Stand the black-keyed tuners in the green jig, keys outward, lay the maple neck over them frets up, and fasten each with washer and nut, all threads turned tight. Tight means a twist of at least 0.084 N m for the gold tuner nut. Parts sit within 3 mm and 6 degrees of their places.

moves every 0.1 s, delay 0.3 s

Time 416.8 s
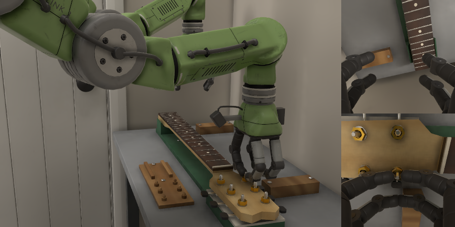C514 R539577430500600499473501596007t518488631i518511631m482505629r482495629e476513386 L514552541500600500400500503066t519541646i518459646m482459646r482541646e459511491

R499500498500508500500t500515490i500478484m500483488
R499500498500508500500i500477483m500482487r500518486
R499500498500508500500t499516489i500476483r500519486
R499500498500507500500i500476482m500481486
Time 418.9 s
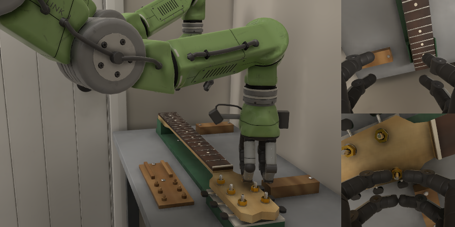C514 R539577429500600499507501600012t519485631i518514631m482508629r482492629e475514385 L514552541500600500400500503066t519541646i518459646m482459646r482541646e458511491

Rm500503501r500498501
R499497499t500501500
R499493499501499499500
R499489500501493499500r500499500
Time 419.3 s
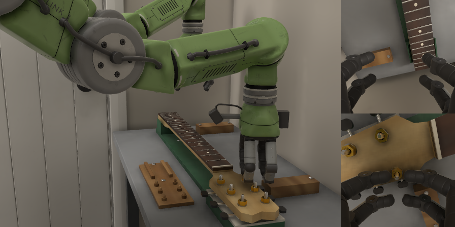C514 R539577429500600499507501600015t518484631i518515631m482513630r482487630e475514385 L514552541500600500400500503066t519541646i518459646m482459646r482541646e458511491

R497488500500485500500
R495489502500471501500
R493491504500459500500
R491493505500452500500
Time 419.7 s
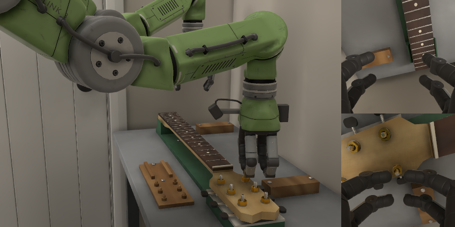C514 R539574429501600500499500600014t518485631i518515631m482514630r482486631e475514385 L514552541500600500400500503066t519541646i518459646m482459646r482541646e458511491

R490495504500450500500
R488497503500450500500e495491499
R487498502500450500500
R487498500500449500500
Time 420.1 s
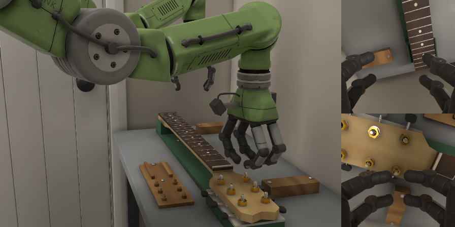C514 R536570431500600501440500580014t518485631i518515631m482514630r482485631e474511385 L514552541500600500400500503066t519541646i518459646m482459646r482541646e458511491

R487498499500449500500
R486499498500450500500
R486500496500450500500
R487500494500450500500
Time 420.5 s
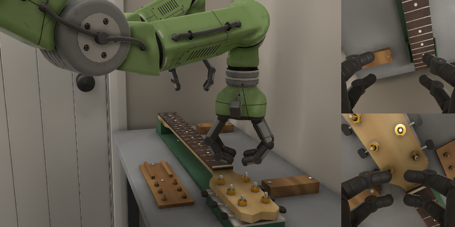C514 R531570432500600500401500516014t518485631i518515631m482514630r482485631e470508384 L514552541500600500400500503066t519541646i518459646m482459646r482541646e458511491

R487500493500449500500e491492494
R487500493500449500500e491491493
R489500492500450500500
R491500490500450500500e493500493
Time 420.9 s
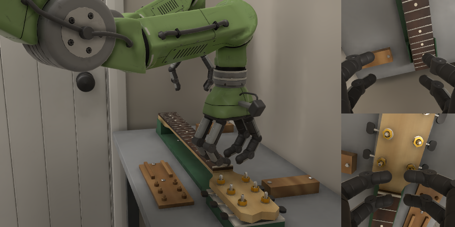C514 R526570431500600500413500451014t518485631i518515631m482514630r482485631e466506381 L514552541500600500400500503066t519541646i518459646m482459646r482541646e459511491

R492501490500449500500e493502494
R493502490500449500500e494504494
R495502490500450500500
R496505490500455501500
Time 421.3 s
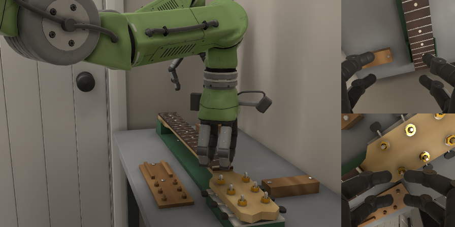C514 R521570427500600500481500402014t518485631i518515631m482515630r482485631e462504378 L514552541500600500400500503066t519541646i518459646m482459646r482541646e459511491

R498507492500462500500
R498511496500477500500
R499513498500492500500
R499511499
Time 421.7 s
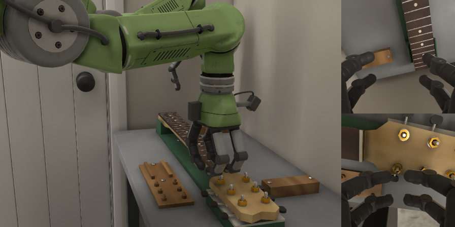C514 R519572423499600500550500414014t518485631i518515631m482515630r482485631e459504375 L514552541500600500400500503066t519541646i518459646m482459646r482541646e459511492

R499507499
R499503499
hold
hold
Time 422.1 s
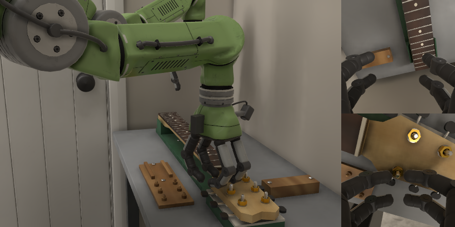C514 R519577423500600500562500421014t518485631i518515631m482514630r482485631e459505375 L514552541500600500400500503066t519541646i518459646m482459646r482541646e459511492

Rt500503499i500497499m500498500r500503500
Rt500505499i500494499m500495500r500505500
hold
Rt500504500i500495500m500495500r500505500
Rt500499500i500500499m500495500r500505500
Ri500500499m500495500r500505500
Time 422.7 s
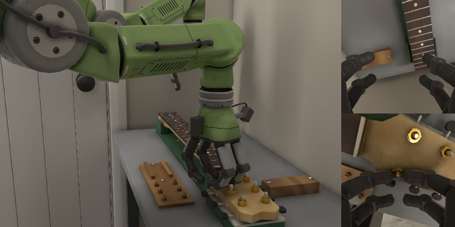C514 R519577423500600500562500421012t518487631i518514631m482514630r482486631e459506375 L514552541500600500400500503066t519541646i518459646m482459646r482541646e459511492

Rt500500499i500499499m500498500r500502500
Rt500504498i500493497m500496497r500504497
R499500500500501500500
R499500500500507500500r500504497
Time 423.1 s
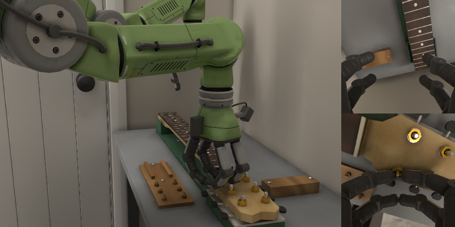C514 R519577423500600500562500421008t518488631i518512631m482507631r482493631e459506375 L514552541500600500400500503066t519541646i518459646m482459646r482541646e459511492

R498500501500514500500t500505498i500492497m500496498r500504498
R498500502500521500500i500491496m500495497r500505497
R498500503500527500500t500506497m500494497r500506496
R498500504500529500500i500490494m500494496r500507496
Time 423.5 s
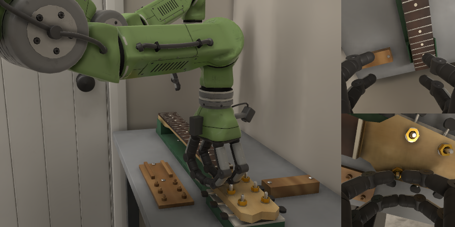C514 R519577423500600500555500417007t518488631i518512631m482506629r482494630e459506375 L514552541500600500400500503066t519541646i518459646m482459646r482541646e459511492

R498500504500528500500t500507496i500489494m500493496
R499500503500525500500i500488493m500492495r500508495
R499500502500523500500t500508495i500487493r500509495
R500500502500520500500t500509495i500486492m500491494r500510494
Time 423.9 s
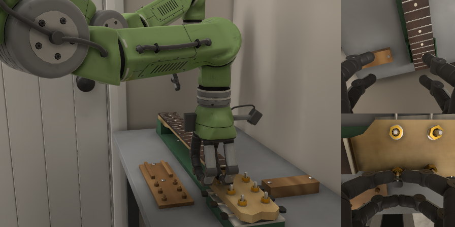C514 R518577425500600500519500402007t518488631i518512631m482506629r482494629e459508375 L514552541500600500400500503066t519541646i518459646m482459646r482541646e459511492

R500500502500518500500
R500500501500515500500t500510494i500485491m500489493r500511493
R500500501501512500500i500484490
R500500500501508500500t500511493i500483489m500488492r500512492
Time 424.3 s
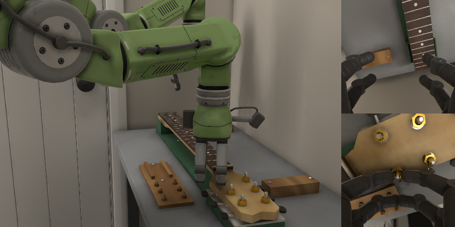C514 R518577426500600500485500401007t518488631i518512631m482506629r482494629e460509376 L514552541500600500400500503066t519541646i518459646m482459646r482541646e459511492

hold
Rt500512492i500482488m500487491r500513491
hold
Rt500509494i500485491m500489493r500511493
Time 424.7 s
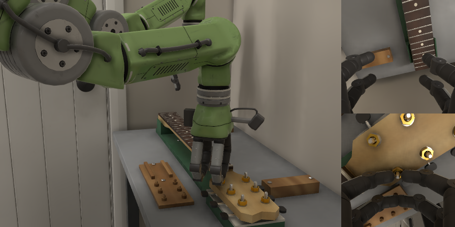C514 R518577427500600500469500405007t518489631i518512631m482505629r482495629e460510376 L514552541500600500400500503066t519541646i518459646m482459646r482541646e459511492

Rt500503498i500494497m500496498r500504498
Rt500499500i500501500m500501500r500499500
Rt500498500
Rt500498500i500503500m500502500r500498500
Rt500497500i500503500m500502500r500498500
Rt500497500i500504500m500506500r500494500
Rt500499500i500501500m500506501r500494501
Rr500495501
Rm500503501r500497501
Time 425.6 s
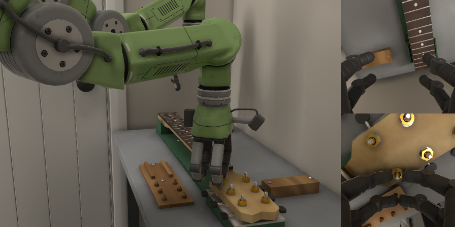C514 R518577427500600500470500405012t518486631i518514631m482508629r482492629e460510376 L514552541500600500400500503066t519541646i518459646m482459646r482541646e459511492

R499500499500499500500
R499499498500494500500
R499497497500486500500
R499497495500474500500
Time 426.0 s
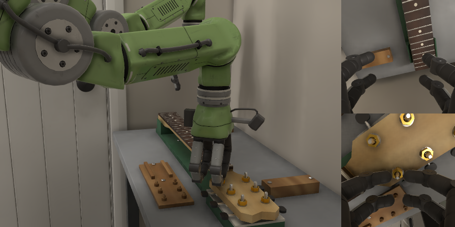C514 R518577427500600500470500405014t518485631i518515631m482514630r482487630e460510376 L514552541500600500400500503066t519541646i518459646m482459646r482541646e459511492

R499499493500464500500
R500499492500459500500
R500500493500457500500e499491499
R501500494500461500500
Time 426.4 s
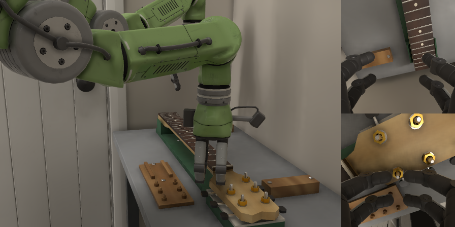C514 R518577426499600500492500400014t518485631i518515631m482514630r482486630e459509376 L514552541500600500400500503066t519541646i518459646m482459646r482541646e459511492

R502501494500468500500
R502501496500478500500
R501501498501487500500
R500501499501494500500
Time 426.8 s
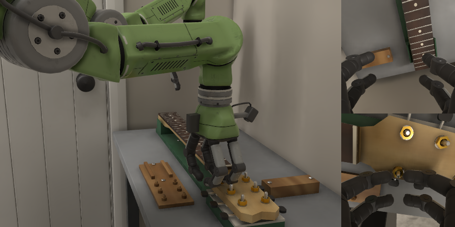C514 R518577423499600499551500414013t518485631i518514631m482514630r482486630e459506375 L514552541500600500400500503066t519541646i518459646m482459646r482541646e459511491

hold
hold
R498499498
hold
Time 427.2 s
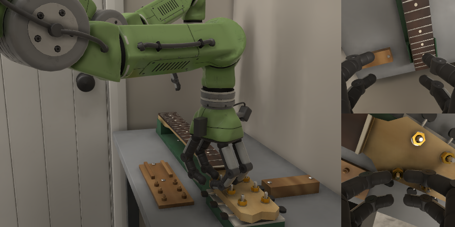C514 R519577422499600500570501428013t518485631i518514631m482514630r482486630e459505375 L514552541500600500400500503066t519541646i518459646m482459646r482541646e459511491

hold
hold
Rt500506500i500495500m500496501r500505500
hold
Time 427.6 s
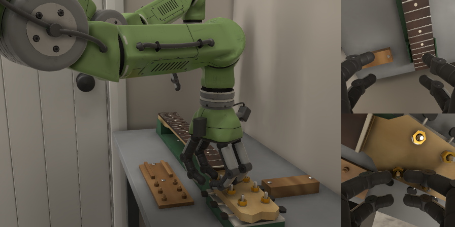C514 R519577422499600500570500428013t518485631i518514631m482514630r482486630e459505375 L514552541500600500400500503066t519541646i518459646m482459646r482541646e459511491

Ri500495500m500495500r500505500
Rt500499499i500499499m500495500r500505500
Rm500495500r500505500
Rm500495500r500505500
Rt500504498i500494497m500496497r500504497
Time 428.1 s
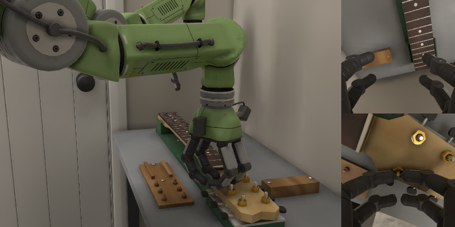C514 R519577422499600500570500428007t518489632i518512632m482510631r482491631e459505375 L514552541500600500400500503066t519541646i518459646m482459646r482541646e459511491

Ri500493497m500496496
Rr500504496
Rt500505498i500492496m500496497
R499500499500501500500i500491495m500495497r500505497
R499500499500504500500t500506497i500490495m500494497r500506497
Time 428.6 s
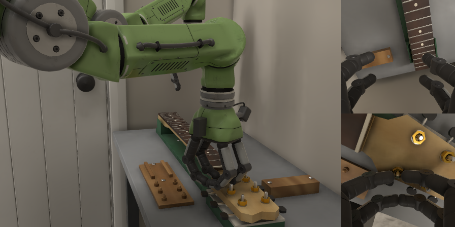C514 R519577422499600500570500428007t518488630i518512631m482506629r482494629e459505375 L514552541500600500400500503066t519541646i518459646m482459646r482541646e459511491

R498500500500508500500
R498500500500511500500t501507496i500489494m500493496r500507496
R498500500500512500500i500488494m500492496r500508496
R498500500500512500500t500508495i500487493m500491495r500509495
R499500500500511500500
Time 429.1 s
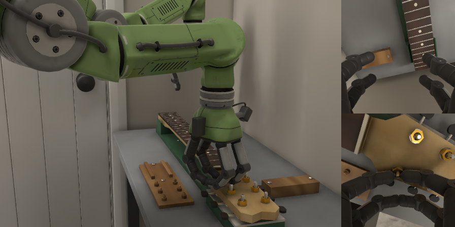C514 R519577422499600500565500424007t518489631i518512631m482506629r482494629e459506375 L514552541500600500400500503066t519541646i518459646m482459646r482541646e459511491

R499500500500511500500t500509495i500485492m500490494r500510494
R499500500500511500500t500510494i500485491m500489493r500511493
R499501500500510500500
R499501500500509500500t500511493i500483490m500487492r500512492
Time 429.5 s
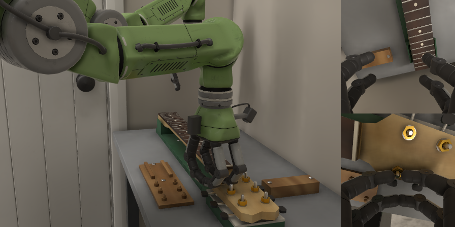C514 R518577423499600500550500414007t518488631i518512631m482506629r482495629e459506375 L514552541500600500400500503066t519541646i518459646m482459646r482541646e459511491

R499501500500509500500
R499501500500509500500t500512492i500482488m500486491r500513491
R499501500500509500500
R499501500500509500500t500513491i500481487m500485490r500515490
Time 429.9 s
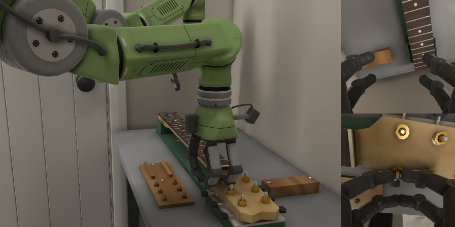C514 R518577424500600500536500407007t518488631i518511631m482506629r482495629e459507375 L514552541500600500400500503066t519541646i518459646m482459646r482541646e459511491

R499500500500508500500i500480486m500484489
R499500499500507501500t500514491i500479486r500516489
R500500499500507501500t500514490i500478485m500483488
R500501500500508500500t500515490r500517488
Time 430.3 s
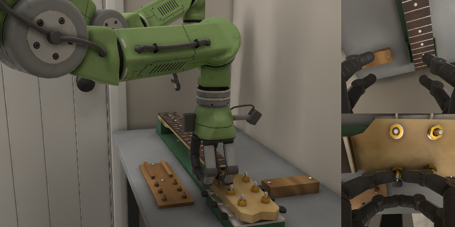C514 R518577424500600500523500403007t518488631i518511631m482506629r482495629e459508375 L514552541500600500400500503066t519541646i518459646m482459646r482541646e459511491

R499501500500507499500i500477484m500482487r500518487
R500500499500507500500t500516489i500476483m500481486
R500501499500507500500i500476482r500519486
R500501499500506500500t500517488i500475481m500480485r500520485
